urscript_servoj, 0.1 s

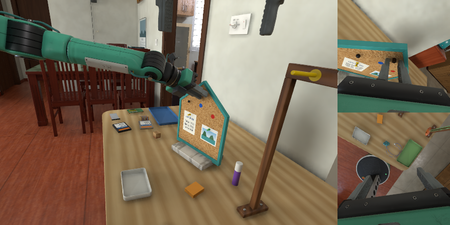R joints 6 97 16 128 -71 103 -140, 373 -431 468, 0 0 -100, 0 -100 0, 110. L joints 74 -13 -89 48 -146 29 -97, 771 -294 267, 67 -57 -48, -32 -80 50, 20. Torso joints 678. Camera 144 -509 446, 81 45 -37, 50 -86 5
servoj([0.1063, 1.6929, 0.2833, 2.2266, -1.2310, 1.7978, -2.4367]) # right
rq_move(0) # right
servoj([1.2832, -0.2269, -1.5600, 0.8395, -2.5505, 0.5146, -1.6886]) # left
rq_move(209) # left
set_torso([0.678])

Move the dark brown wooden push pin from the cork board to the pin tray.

servoj([1.2832, -0.2247, -1.5604, 0.8419, -2.5485, 0.5156, -1.6899]) # left
rq_move(255) # left
